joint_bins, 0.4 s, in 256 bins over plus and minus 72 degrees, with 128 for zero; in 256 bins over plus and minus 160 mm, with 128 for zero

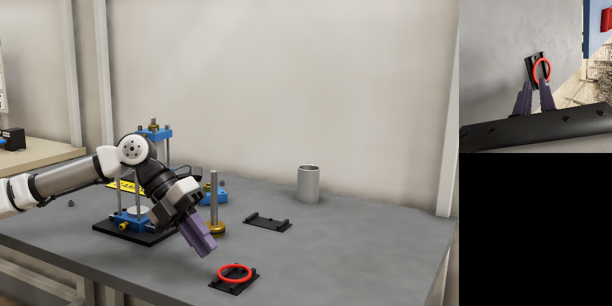R joints -92 57 86 122 90 72 126, 671 52 50, 35 -63 -70, 35 -60 72, 14. Torso joints 674. Base. Camera 330 -659 430, 46 85 -25, 88 -48 0

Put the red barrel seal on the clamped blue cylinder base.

130 125 132 127 134 124 128 33 128 128 128 128
